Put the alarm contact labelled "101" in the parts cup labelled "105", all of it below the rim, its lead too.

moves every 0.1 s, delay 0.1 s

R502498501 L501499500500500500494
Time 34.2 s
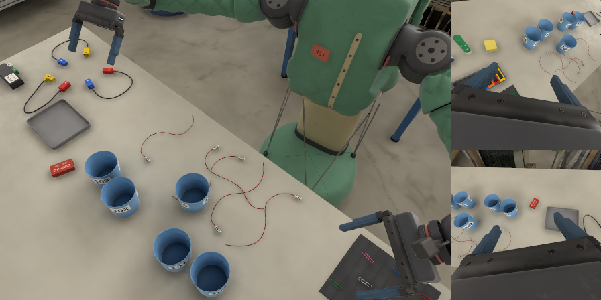C554 R412641428467567434408495540111e428675569 L558655298425567502494490599110e687704325

L499499506500497499500
L496501514500492498484
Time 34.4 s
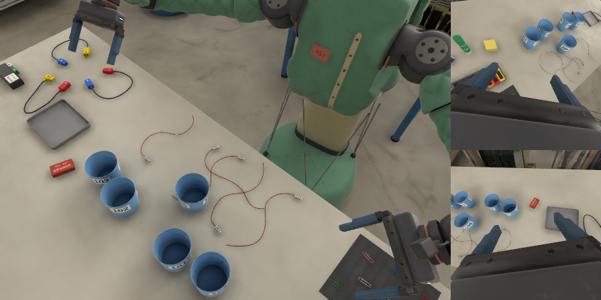C554 R413641428468567434408495540111e428675569 L558655298426567502494490599104e686704325

L492503525499488497500
L488505533499484496490
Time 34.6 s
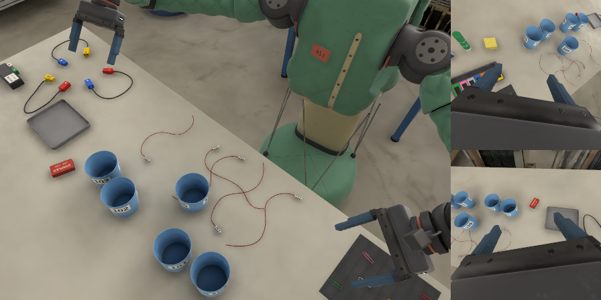C554 R413641428468567434408495540111e428675569 L556656302427568496486491599094e686703325

L485506540499483495500
L481509545500482495491
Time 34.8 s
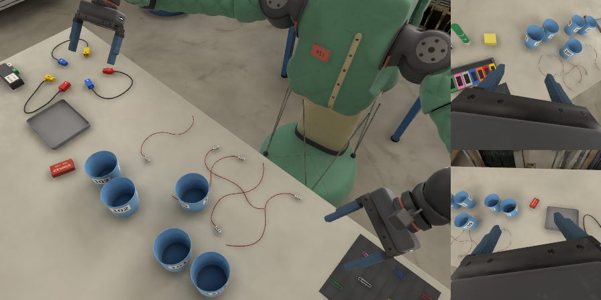C554 R413641428468567434408495540111e428675569 L553657310430570487474492596084e686702325

L479511547500483495500e462502492
R501499500 L478512548500485496493e456503492
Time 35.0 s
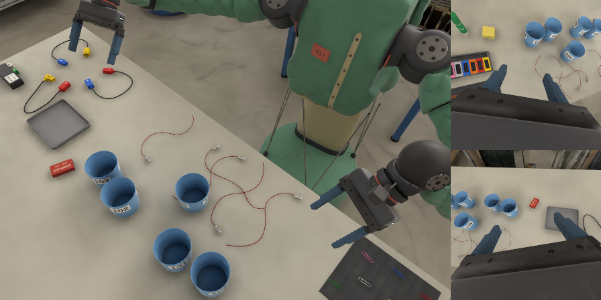C554 R413641428468567434408495540111e428675569 L549659319435573478462493592075e681701323

L477513548500487496500
L476514547500489497494e458491492
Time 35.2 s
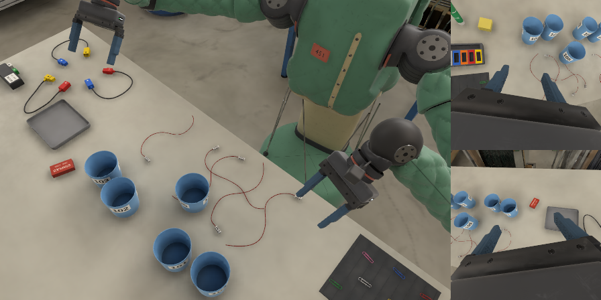C554 R412641428468567434408495540111e428675568 L544662329440575471452495588068e672702321

L475514547499490497500e468473488
L475515548499491498495e472459486
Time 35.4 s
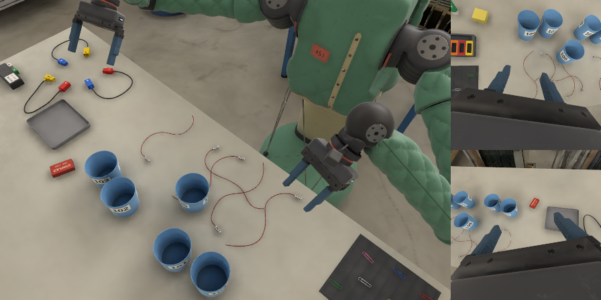C554 R412641428468567434408495540111e427675568 L538666339444576467445496583062e663700319

L475516546500493498500e466465489
L474517546501494498495e460466491
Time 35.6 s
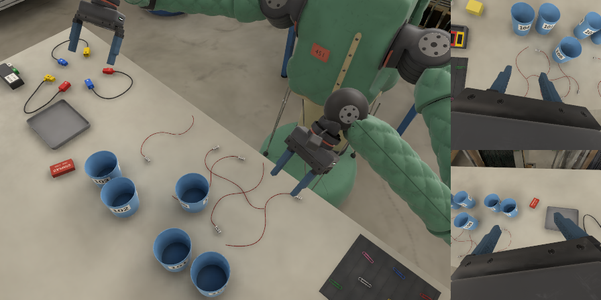C554 R412641428468567434408495540111e428674569 L534668347447576463441498580057e658691316

L473517545501495498500e459461492
L473517546501496499496e453463497
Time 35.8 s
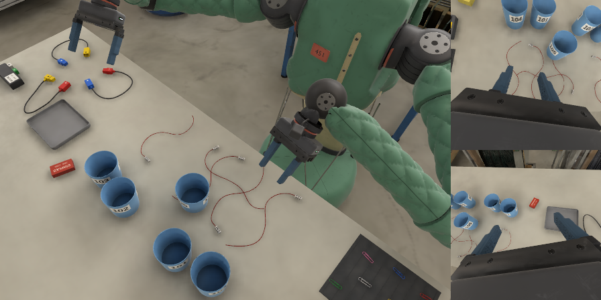C554 R412641428468567434408495540111e428675568 L527673359451577460436499577052e649684314

L473517545501497499500e452463500
L472518546500498499497e448466503
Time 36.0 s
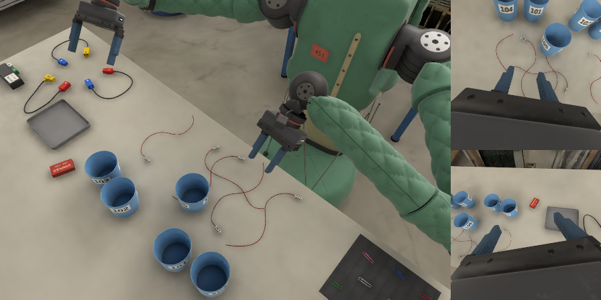C554 R412641428468567434408495540111e427675568 L522676366452578459434499575048e640675313

L472518545500498499500e446473506
L472519545501498499497e443476511
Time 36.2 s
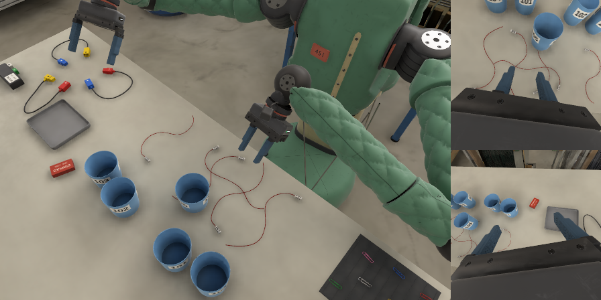C554 R412641428467567434408495540111e427674568 L515681378454578457432500574045e629667314

L471519544e445479513
L471518543e446476518
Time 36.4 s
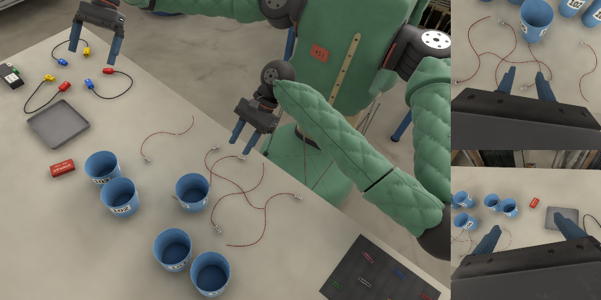C554 R412641428468568434408495540111e427675568 L508686387455578457431500572042e616662316

L473517542e447488519
L477515536e455502519
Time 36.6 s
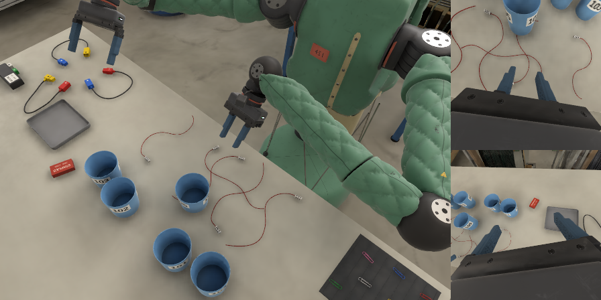C554 R412641428468567434408495540111e427675568 L502690396455579457431500572042e605656319

L485511524e469508514
L493505513500500500497
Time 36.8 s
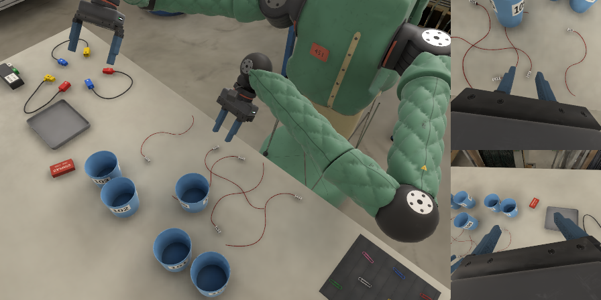C554 R412641429468567434408495540111e427674568 L497693403456579457431500572042e595656323

L498500504
R502497500
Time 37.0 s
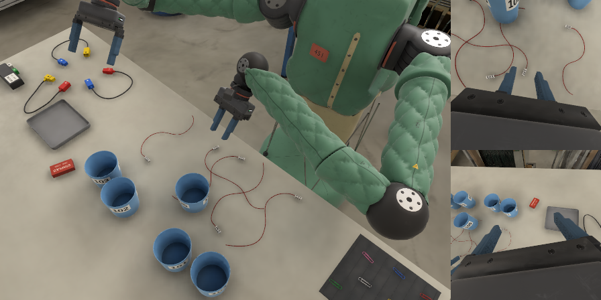C554 R412641428468567434408495540111e427675567 L496694405456579457431501572039e591657325

hold
hold
hold
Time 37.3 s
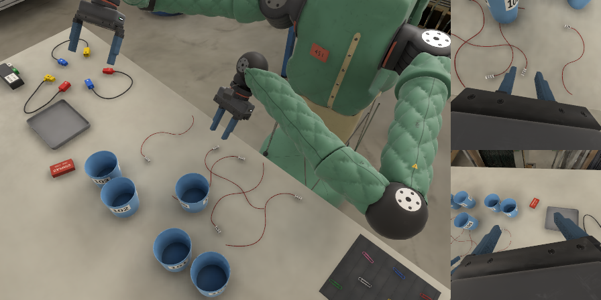C554 R412641428468567434408495540111e427675568 L496694405456579457431501572039e591657325

hold
R502498500
hold
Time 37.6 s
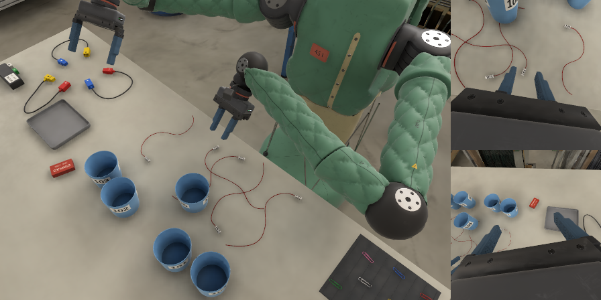C554 R412641428468567434408495540111e427675568 L495694405456579457431501572039e591657325

L502498501
L503497501
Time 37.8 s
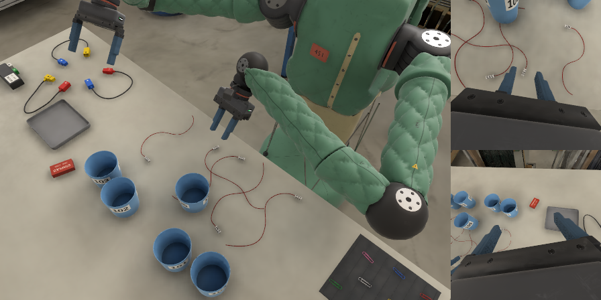C554 R412641428468567434408495540111e427675568 L496694405456579457431501572039e591657325

hold
hold
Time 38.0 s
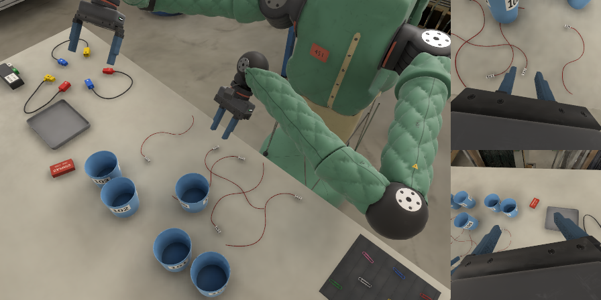C554 R412641428468567434408495540111e427675568 L496694405456579457431501572039e591656325

hold
L498509497500500501485
L495519494
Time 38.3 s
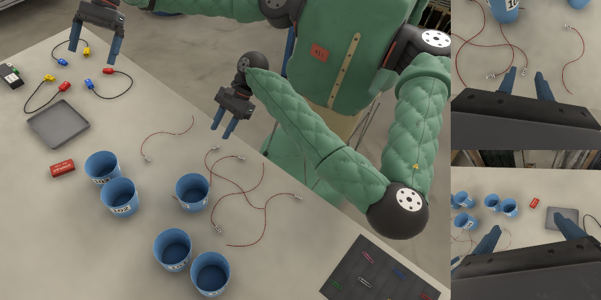C554 R413641428468567434408495540111e427675568 L496694405456579457431501572039e591656325

L494526492
L494525493501500500500
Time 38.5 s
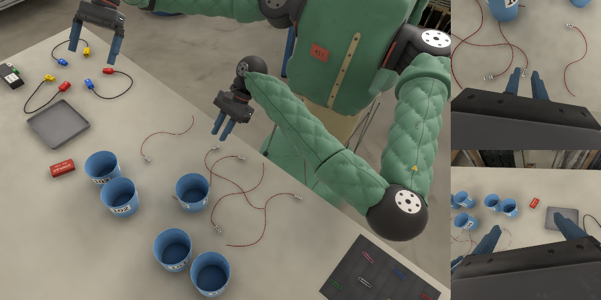C554 R413641428468567434408495540111e427675568 L495697405455578457431500572024e592659325

L496521495
L498514497
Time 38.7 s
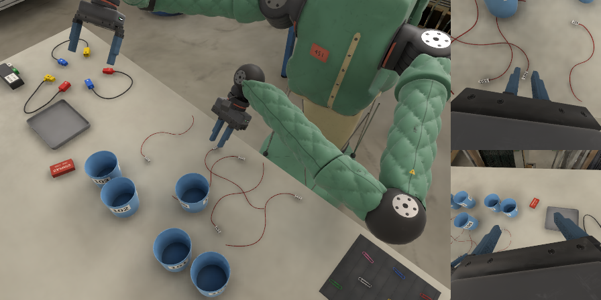C554 R412641428468567434408495540111e427675568 L494702403455579457431500572024e592663325

L500507499
hold
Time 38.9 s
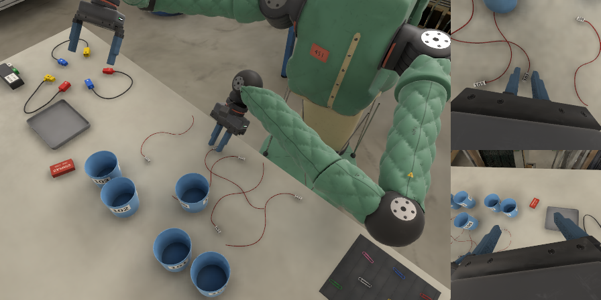C554 R412641428468567434408495540111e427675568 L492707402455579458431500572024e593665325

hold
L501498501500500501476
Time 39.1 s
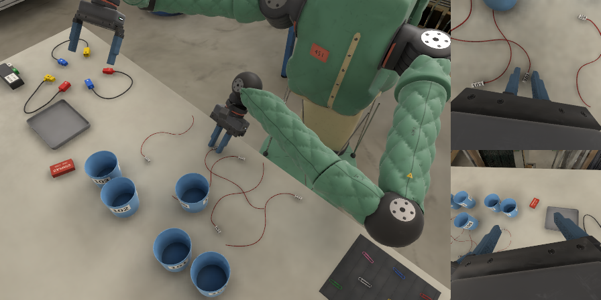C554 R412641428468567434408495540111e427675568 L492708402455579458431500572024e593666325

hold
hold
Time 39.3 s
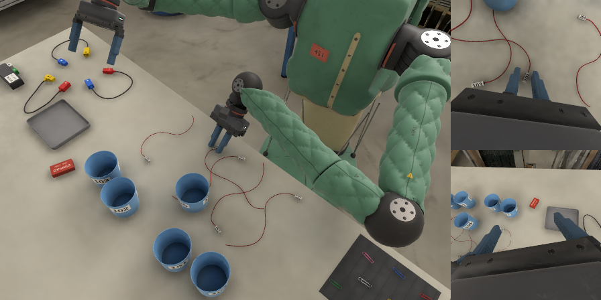C554 R412641428468567434408495540111e427675568 L492708402455579458431499572021e593666325

hold
hold
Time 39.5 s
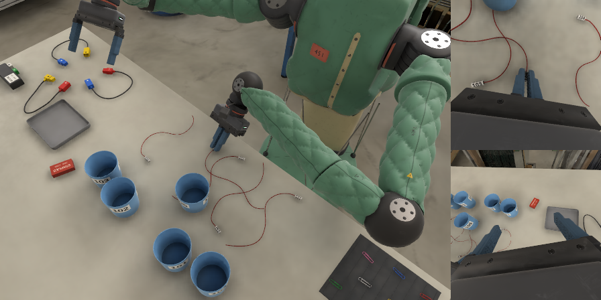C554 R412641428468567434408495540111e427675568 L492708402455579458431499572007e593666325

hold
hold
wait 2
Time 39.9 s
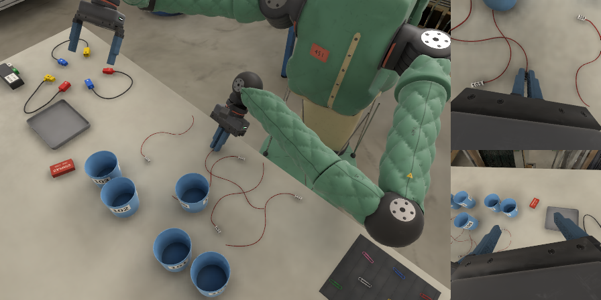C554 R412641428468567434408495540111e427675568 L492708402455579458431499572008e593666325

hold
L502486498e499491501
L503471496e502481498
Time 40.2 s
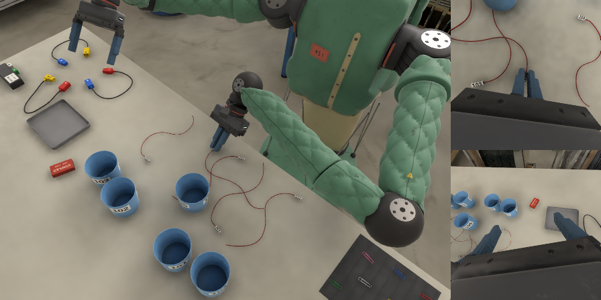C554 R412641428468567434408495540111e427675568 L492708402455579458431499572008e593666325

Re500502499 L506457494
L507449492e508474497
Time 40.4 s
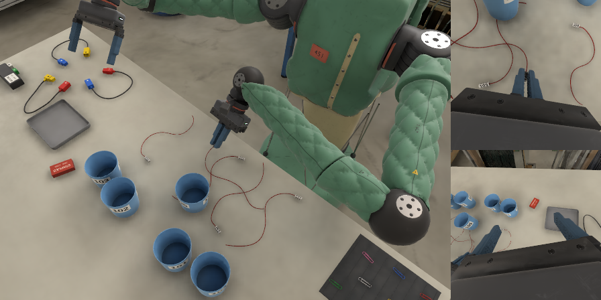C554 R412641428468567434408495540111e427676567 L493703401455578458431499572008e594661324

L507443491
L507448493
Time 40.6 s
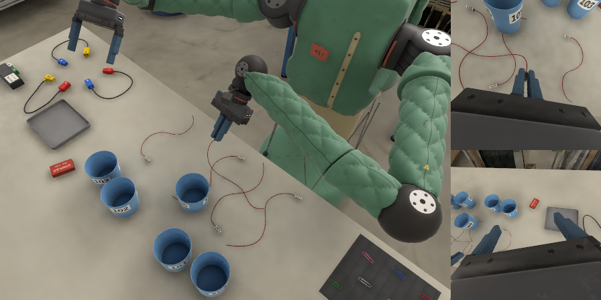C554 R413641428468567434408495540111e427675568 L494689399455579458431499572008e596654323

L507446491499499500500
L508445489
